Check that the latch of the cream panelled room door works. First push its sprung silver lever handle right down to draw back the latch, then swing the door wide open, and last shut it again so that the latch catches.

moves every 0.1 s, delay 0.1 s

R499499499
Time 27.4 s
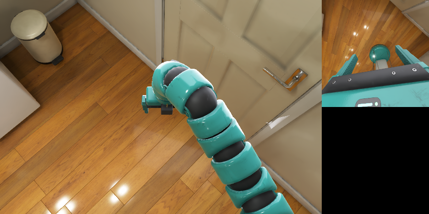C569 R506709327500600500600500500110e537652284

R506497505501498503500
R517493515503494507500
R529491525505491510500
R536490531507489512500
R539491533508488513500
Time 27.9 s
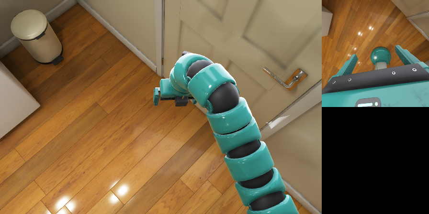C569 R515707335489599504599511510110e546653285

R541492533508488512500e544507510
R542495532509488511500
R543496531511488510500
R544500527513488509500
R546503524514489507500
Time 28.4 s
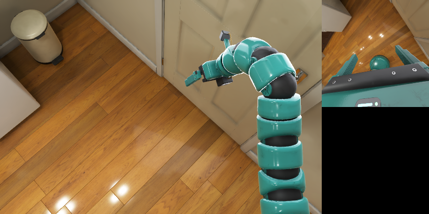C569 R538704353466593515590527535110e568658291

R547507521515489505500
R547509520517490503500
R545512516518492501500e536512486
R543516510518494499500e536511479
R542517504519495496500
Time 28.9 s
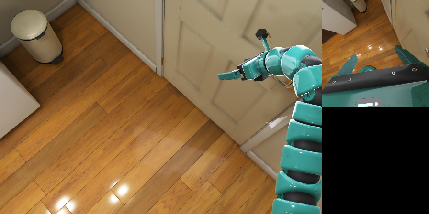C569 R563709364456583533580519557110e587667289

R537518502519496493500
R532520499518498491500e506547479
R530519497517499490460e498545479
R529517494516499488460
R527518493514500487460
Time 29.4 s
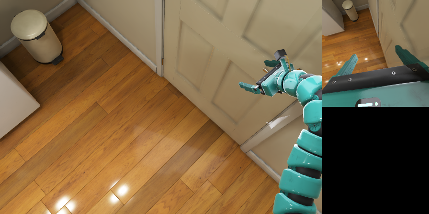C569 R582720364465574556576488564108e593687277

R524517492513500486460
R523517492513500485474
R522517493512500485500
R522517495511500484500
R520516497511500483500
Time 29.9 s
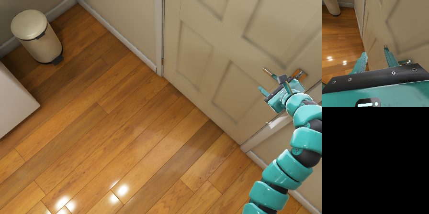C569 R596729360483566573568454557050e581707270

R519515500511500483500
R516516504511499484500
R516515509511499484500
R512513511510499485500
R509510512508499488500
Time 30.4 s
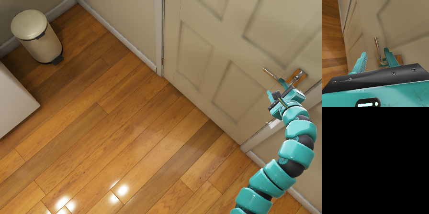C569 R607738362499553585550427546050e575722266

R504506509506500492500
R500502504
hold
hold
hold
hold
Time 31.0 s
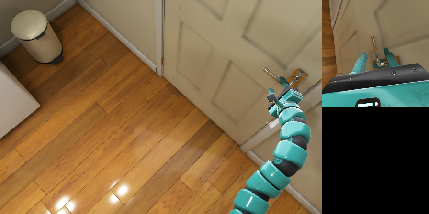C569 R609741365504547588542419541050e574727265

R498497499
hold
hold
R498499499
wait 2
R498503508501500499500
R497510523501500497500
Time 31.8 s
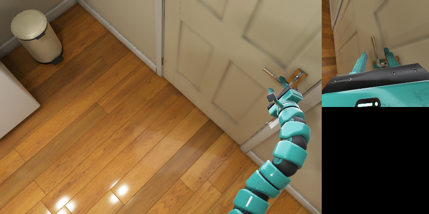C569 R608740365504547588543419541050e574727266

R497516535502501496500
R497520539502502496500e515498518
R498517534502502496500e515496521
R500511528502502496500
R501507516
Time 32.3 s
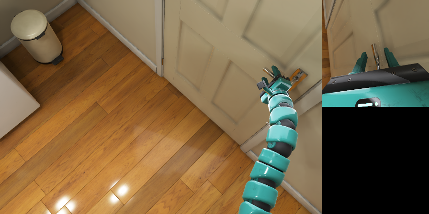C569 R607749382508545589538416539050e580725273

R500500506
hold
R499498499500500500460
R499498499500500500460
R500498499500500500460
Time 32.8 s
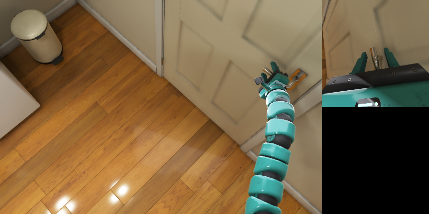C569 R608751387509544589537415538050e583723276

R499498499500500499460
R499498499501500499480
hold
R500498500501501501500
R500502499498501498500
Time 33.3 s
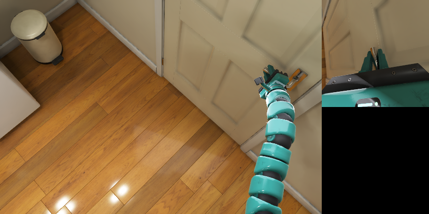C569 R608751386509544589536415539017e583723276

R500507499494501493500
R501514498491502489500
R503519497488501486500
R505519496487501485500
R506519495486501485500
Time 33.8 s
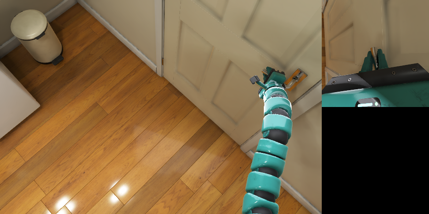C569 R608755386516554582524417550016e580721280

R506519493486501485500
R508518492486501485500
R509518490485501485500
R510518489485501485500
R510515489486501486500
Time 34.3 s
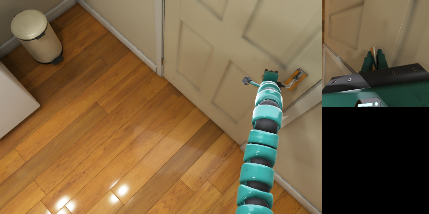C569 R611763383531566568505428569016e575718286

R509512489488501488500
R508509491491501491500
hold
hold
R503503495498501499504
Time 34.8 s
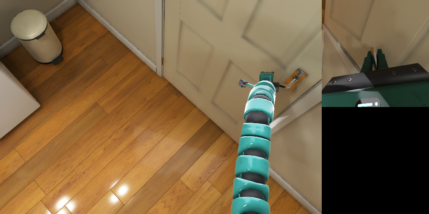C569 R614767381543570557494439579016e571715290

R498502494500501500500
R492501490501502502500
R483501483501504502500
R476501477500506501500
R469502474501507501500
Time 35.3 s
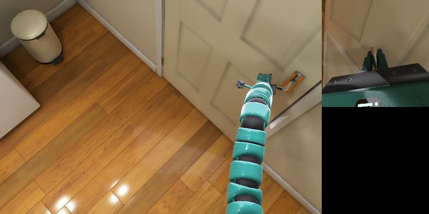C569 R609766378543570558498437578016e566722286

R465501474503508503500
R462500476504508505500
R461499478506508506500
R460497482510507507500
R460496484511507508500
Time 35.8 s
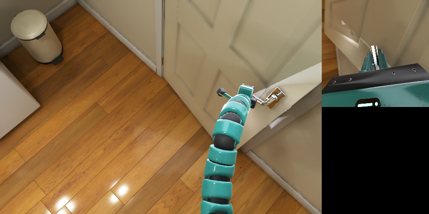C569 R589764365547568557514431571016e544734276

R462495486512507509500
R463494488513507509500
R463493489514507508500
R462492489514507508500e467508479
R460493489514507507500e466508478
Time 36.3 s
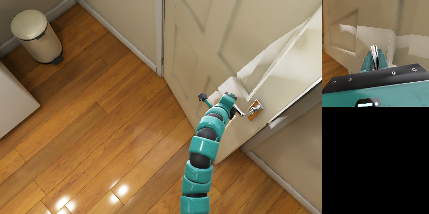C569 R569758358546560566533420550016e527739265

R458492489515507507500e466507478
R456491489515507507500
R454492490513508506500
R451495490511508504500
R449497490509508503500
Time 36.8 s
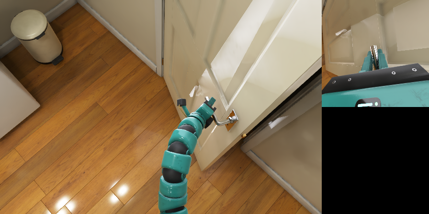C569 R547752352550548572547415524016e509742254

R449498492507509503500
R451498493505509502500
R451498495504509501504
R451498496504508501500
R450498498504508501500
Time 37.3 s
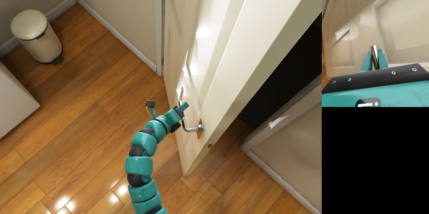C569 R522751347561545565551415511017e491740253

R451499500503508501500
R455498501503508501500
R462498502503507501500
R472498502504505501500
R482498502504503501500
